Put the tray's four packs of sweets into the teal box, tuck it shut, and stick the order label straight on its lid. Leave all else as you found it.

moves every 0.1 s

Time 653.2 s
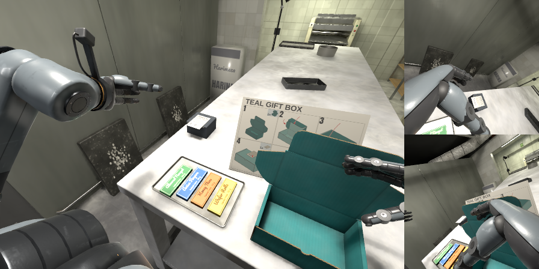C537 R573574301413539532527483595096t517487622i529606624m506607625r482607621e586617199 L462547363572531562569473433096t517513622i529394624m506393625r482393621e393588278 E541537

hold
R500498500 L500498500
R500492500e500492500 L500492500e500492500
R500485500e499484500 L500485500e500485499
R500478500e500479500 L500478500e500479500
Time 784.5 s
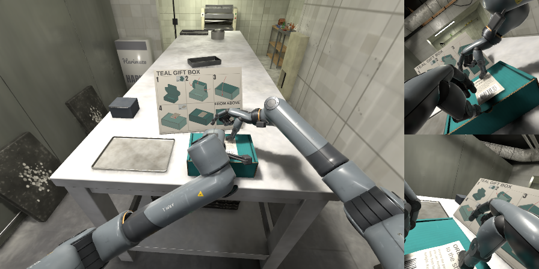C538 R519609393442582501442458570047t516502621i527587625m506544575r487540567e585586291 L511605360511594532493533406031t517477624i526429625m506429625r487459567e433612284 E503538

R501496483 L445481509503506498500
R500498477t499494499 L445480515504508497500
R499503481t502506503 L445480517505509496500e457491484
R499508488t503510504 L446480518505510496500
R499510494t503511503 L445480519505510496500
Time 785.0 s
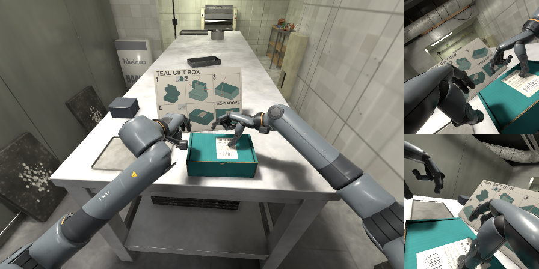C538 R519609384442582502442457570049t515500622i527587625m506544575r487540567e592589285 L481594368522590537481541411049t517486624i527420625m506420625r487459567e410609276 E503538

R499511498t503507501 L446482519504509496500
Rt501504500 L453485517504507497500
R497507501 L463488514503505498500
R497501500t499499500 L479493508502503499500
R498496497 L493498504500501499500
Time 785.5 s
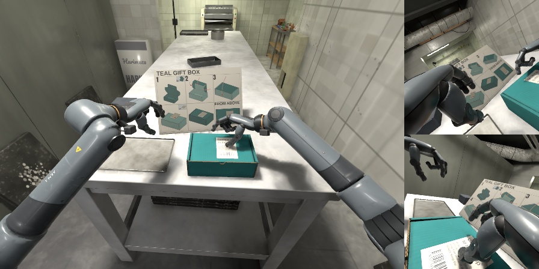C538 R519610384442582501442458570040t518509623i527587625m506544575r487540567e593590285 L460586375531587539472547416050t517486624i527420625m506420625r487459567e397603271 E503538

R499495488t499497501
R500495480e517500486
R501499478t499498500
R500503482
R499509490 L500501500
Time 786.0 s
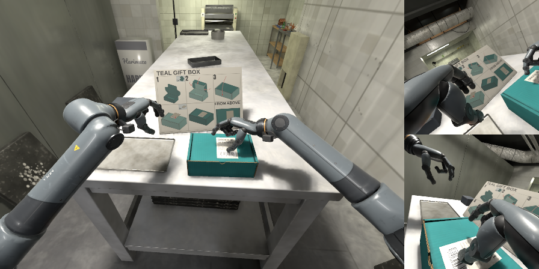C538 R518609375442581502442457570043t517506624i527587625m506544575r487540567e599590278 L460585375531587539472547416050t517486624i527420625m506420625r487459567e397603271 E503538

R499511497
R500510499
hold
hold
Rt498495500
Rt498494500
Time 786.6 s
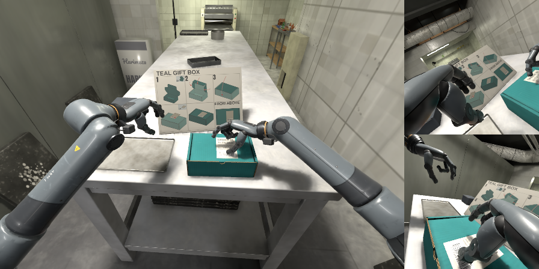C538 R519610374442582502442458570040t518509623i527587625m506544575r487540567e599591278 L460586375531587539472547416050t517486624i527420625m506420625r487459567e397603271 E503538

Rt498493500
Rt497493500
Rt497492500
Rt497491500
Rt497491500
Rt497491500
Rt497490499 L499501502
hold
Rt497489499
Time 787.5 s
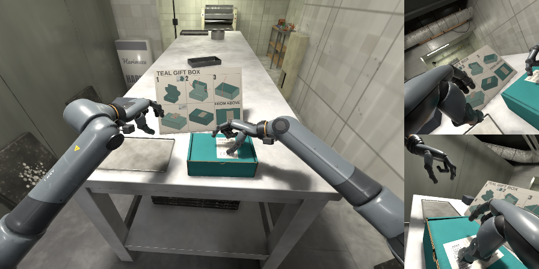C538 R519610374442582502442458570042t517508624i527587625m506544575r487540567e599591278 L460586375531587539472547416050t517486624i527420625m506420625r487459567e397603271 E503538

hold
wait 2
R500503500t496489498
R503495500500502500500
R514485499502505499500 L501501501
R527477497503508498500t500498499
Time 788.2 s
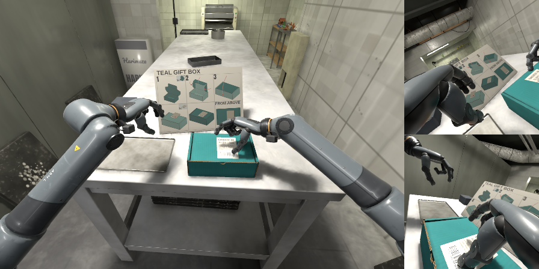C538 R523606373444582505445458572052t514497622i527587625m506544575r487540567e602589275 L460586375531587538472547416050t517486624i527420625m506420625r487459567e398603270 E503538

R540476496504511496500t502506501
R548480496504514495500t503507501
R552483496504515495500t502506501
R553484496505516495500
R553484497505516494500
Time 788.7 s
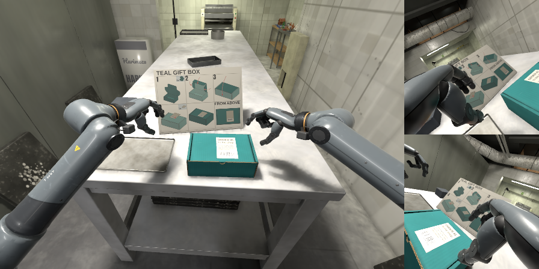C538 R550595372456586526462456581044t516505623i527587625m506544575r487540567e616582261 L460586375531587539472547416050t517486624i527420625m506420625r487459567e398603271 E503538

R552485496504516494500
R549485497504515495500
R544487497504513495500
R534491498503510496500
R522494499502507498500
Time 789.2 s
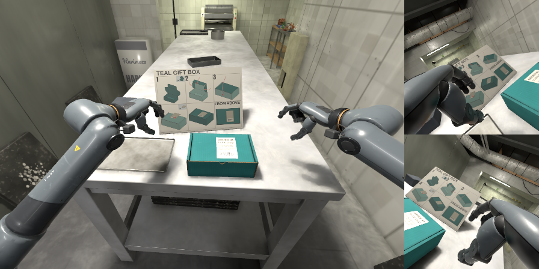C538 R573589371471587541478453585044t516505623i527587625m506544575r487540567e622575248 L460586375531587539472547416050t517486624i527420625m506420625r487459567e397603271 E503538

R510497500
hold
hold
R500500500
hold
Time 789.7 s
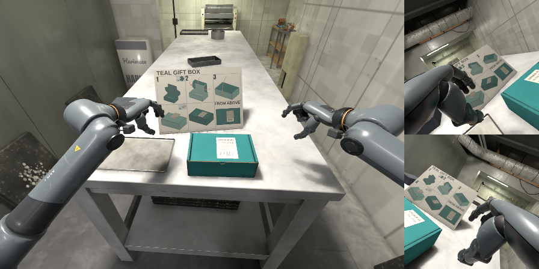C538 R575588371472587541480453586044t516505623i527587625m506544575r487540567e623575247 L460586375531587539472547416050t517486624i527420625m506420625r487459567e398603271 E503538

hold
hold
hold
hold
hold
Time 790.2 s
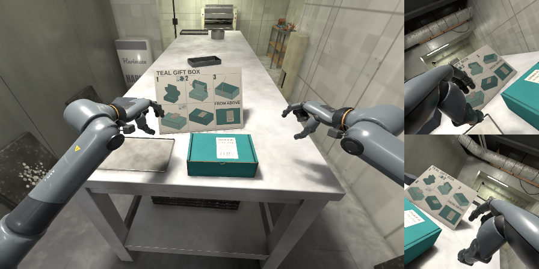C538 R575588371472587541480453586044t516505623i527587625m506544575r487540567e623575247 L460586375531587539472547416050t517486624i527420625m506420625r487459567e398603271 E503538

done
